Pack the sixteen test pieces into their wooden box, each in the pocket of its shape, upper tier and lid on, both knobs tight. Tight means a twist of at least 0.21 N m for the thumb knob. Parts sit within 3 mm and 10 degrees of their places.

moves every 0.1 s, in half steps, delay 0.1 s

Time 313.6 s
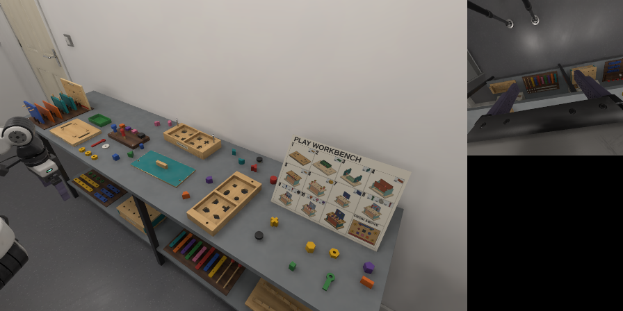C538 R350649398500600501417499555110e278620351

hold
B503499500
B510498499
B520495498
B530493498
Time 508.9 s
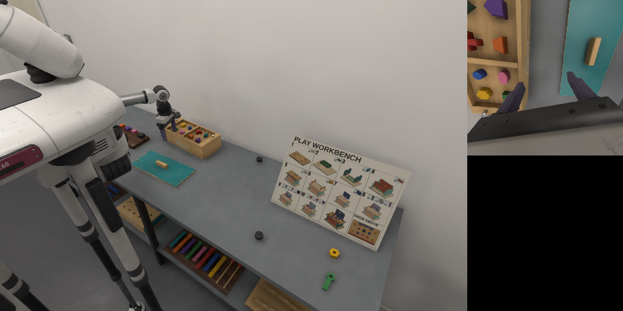C538 R412681526500600501452501412084e335621475

R487500445500586502500
R487502445498588500500
R487500445498588500500
R487500445500588500500
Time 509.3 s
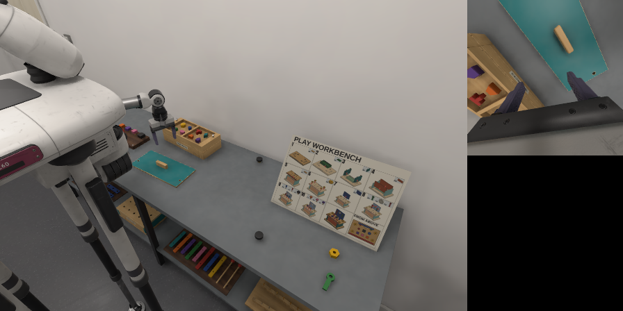C538 R409681514500600501408500460084e329623469

R487502445500588500500
R489514448500586502500
R488528451500580502500
R490550460498564500500
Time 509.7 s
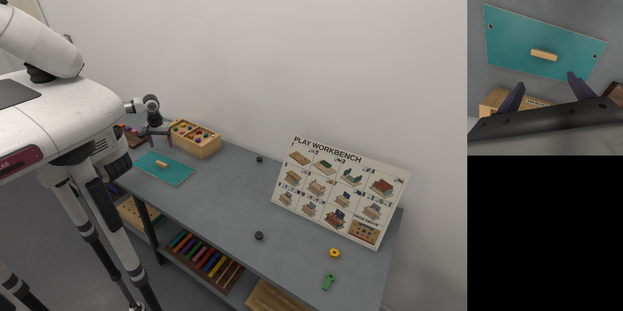C538 R406682504500600501401499517084e325625464

R493566469498548500500
R497570481500530500500
R499566489500516500500e497536495
R501554496e499534498
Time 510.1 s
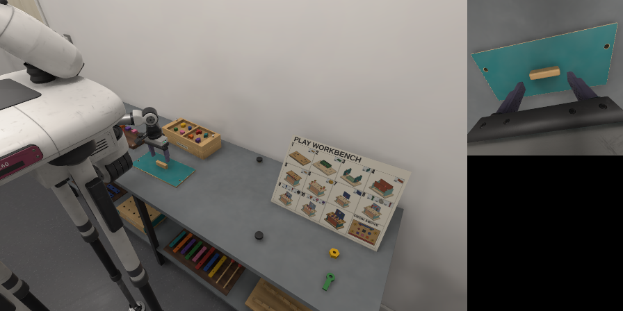C538 R404695497499600501415499552084e322631461

R500538500
R500522500
R500510500
hold
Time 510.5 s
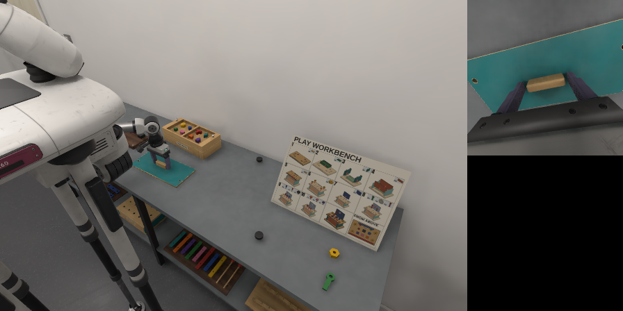C538 R404705497500600501416499555084e322637460

R500500500
hold
hold
hold
R500500500500500500477
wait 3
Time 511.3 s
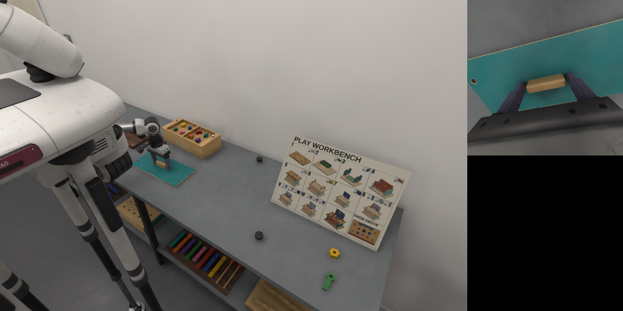C538 R405705497500600501416499554076e322637460

hold
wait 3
R500492500
R500478500
R500448502500498500500
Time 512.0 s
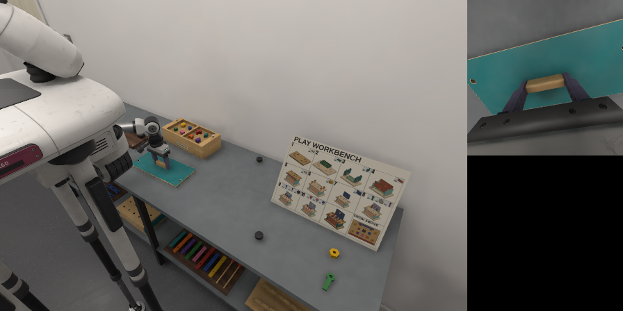C538 R405704497500600501416499554069e322636460

R501422504500492500500
R505406512500482500500
R512404519500470500500
R516416527500460500500
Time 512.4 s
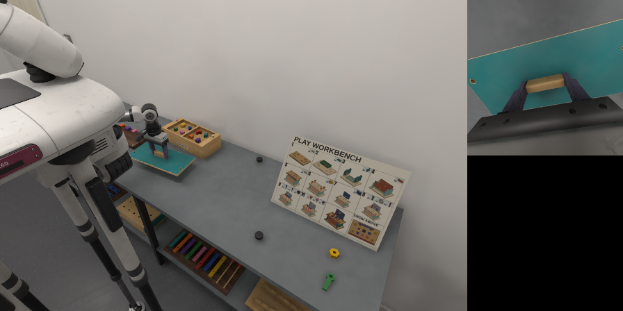C538 R405686498500600501411499546069e322628461

R517432531500452500500e523466524
R518456534500448500500e526478527
R518476534500446500500
R518490534500446500500
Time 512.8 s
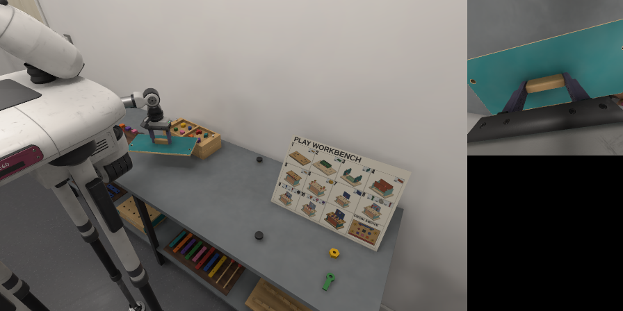C538 R409674505500600501401500510069e327621466

R518498534500446500500
R518500534500446500500
R518498534502446500500
R518498534502448500500
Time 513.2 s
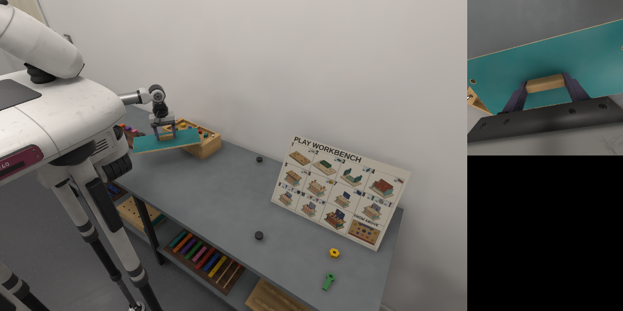C538 R413673512500600500405500469069e332618471

R518498534500448500500
R519498532500446500500
R519498532500446500500
R521500532500446500500
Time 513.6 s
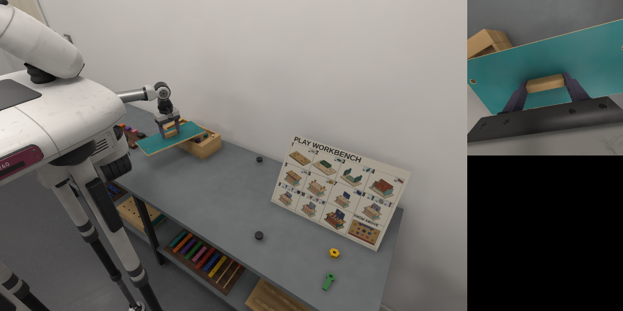C538 R418673519499600500425500434069e337616476

R520500534502446500500
R518498534502448500500
R518496534500448498500
R518498534500446498500
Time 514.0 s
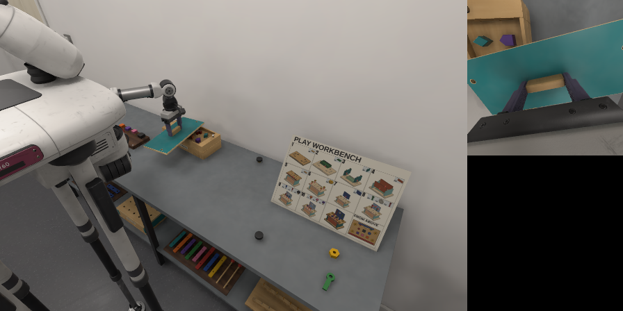C538 R422673527499600500458500409069e343614481

R518498534502446500500
R519498532502448500500
R519498532500446500500
R518500534500446500500
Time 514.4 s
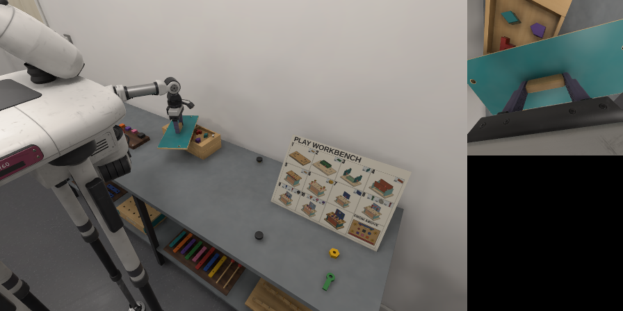C538 R426673534500600501498501400069e349613484

R518500534502448500500
R518502534502448500500
R519502532500446500500
R521504532500446500500
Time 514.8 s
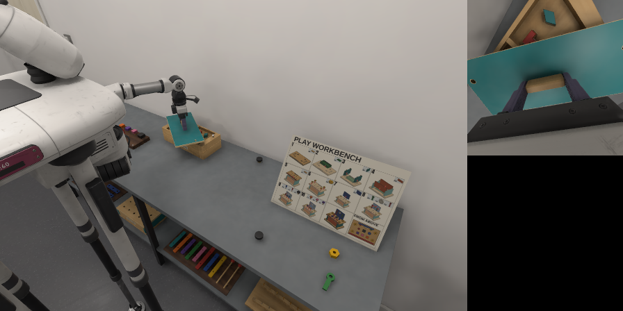C538 R431674542500600500543500410069e357612489

R518504534502448500500
R515502529502454500500
R514500524500462498500
R510500517500472498500
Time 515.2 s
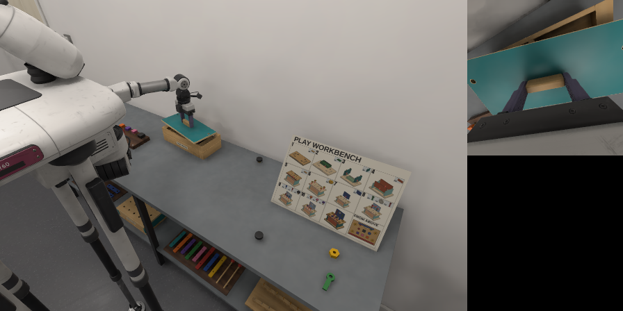C538 R435675548500600500572500430069e364612492

R506502510500482500500
R503500505
R501498502500498500500
hold
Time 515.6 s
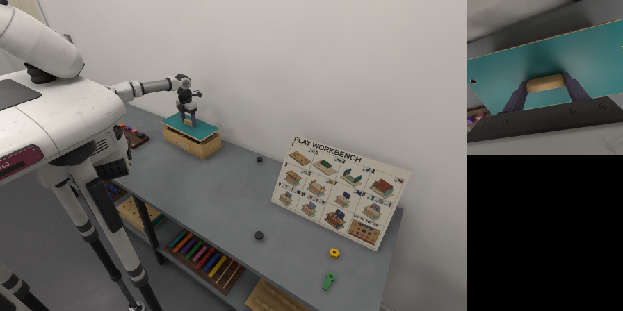C538 R435675550500600500577500436069e365612492

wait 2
R500502498
R500506498
R500514500
R500518500502500500500
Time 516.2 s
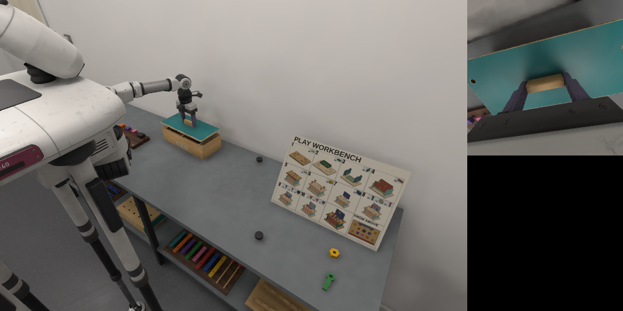C538 R436676550500600500577500437069e365613492

R500516500
R500512500
hold
R500502498
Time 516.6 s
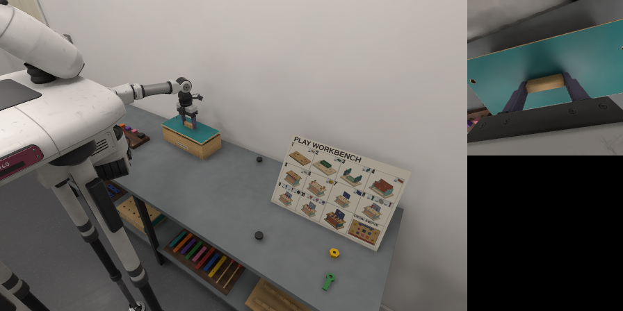C538 R436680550500600501577501437069e365614493

hold
hold
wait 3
R500502500
R500506500
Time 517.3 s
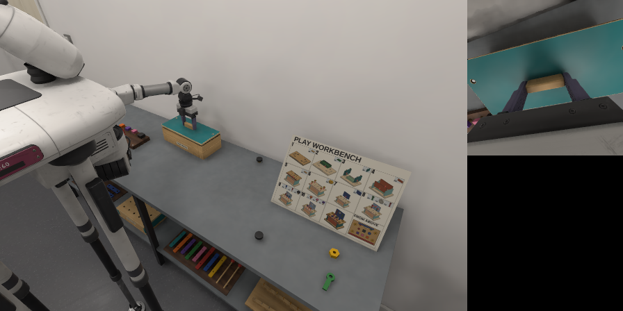C538 R436680549500600501577501437069e365614493

R500510500
R500510500
R500508500
hold
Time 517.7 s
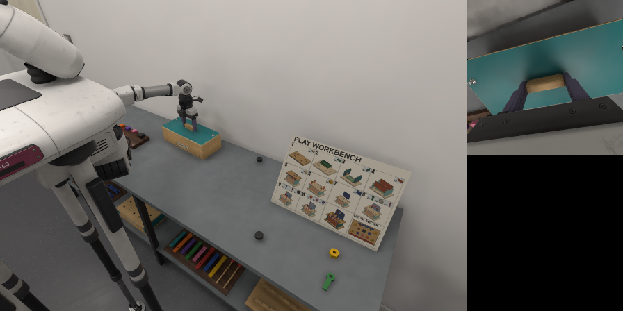C538 R436683550500600501577500437069e365616493

R500502500
hold
hold
R500504500502500500514
R500504500502500500510
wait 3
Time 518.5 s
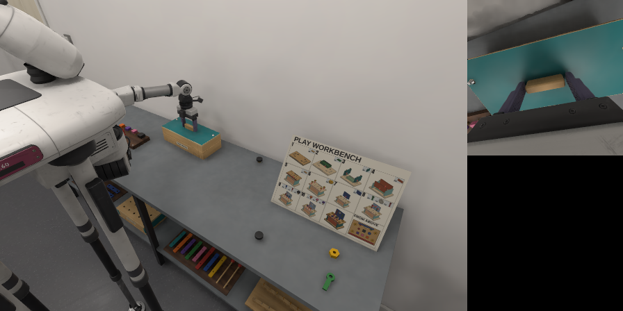C538 R436683549500600501577501437083e365616493

hold
hold
hold
R500488500
R500474500
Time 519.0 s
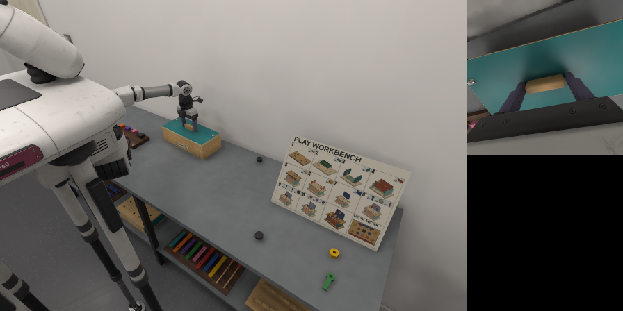C538 R436683549500600502577501437079e365615493

R500458498
R504450493498496500500
R517458475498488500500e501480496
R530476456500478500465e497486495
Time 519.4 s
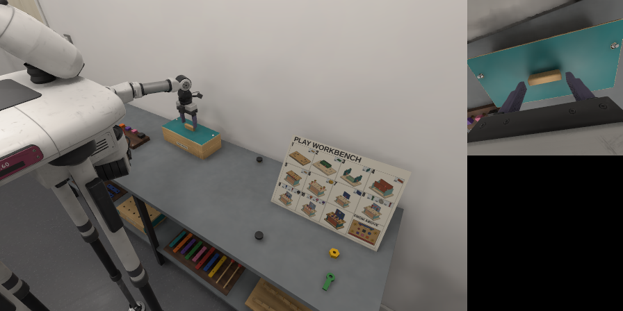C538 R436674548500600501579501438079e365611492

R546490433500468500500
R560496418500458500500
R570500413500452500500
R575500416498450500500
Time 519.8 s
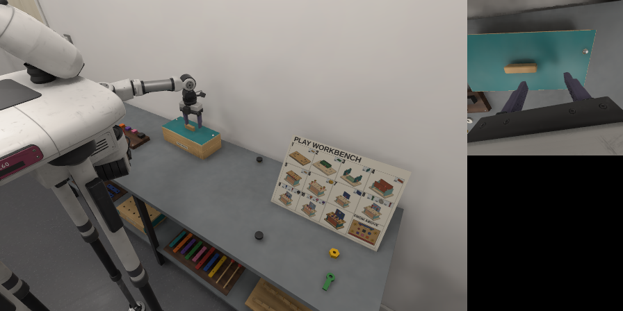C538 R445672535500600502590501457065e366608491

R580500423498450500500
R584500431498450500500
R588500440500450500500
R592502447500450500500
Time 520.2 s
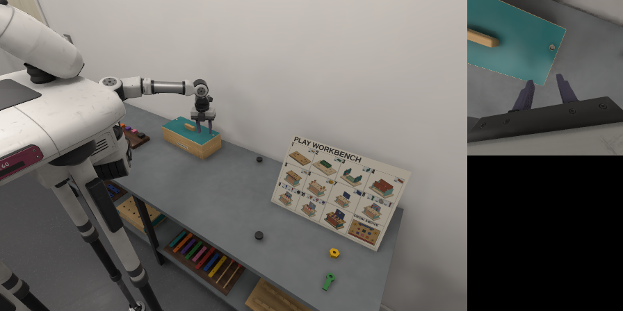C538 R465672517500600501600500498044e380602494

R594502454498450500500
R597500461498450500500
R601502468500450500500
R605510475500450498500
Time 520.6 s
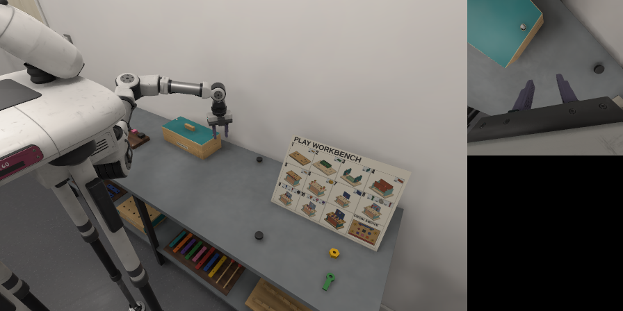C538 R483672508500600500595500530044e394601495

R609526485500452498500
R610544491500452500500
R610564497502452500500
R605578502502456499500
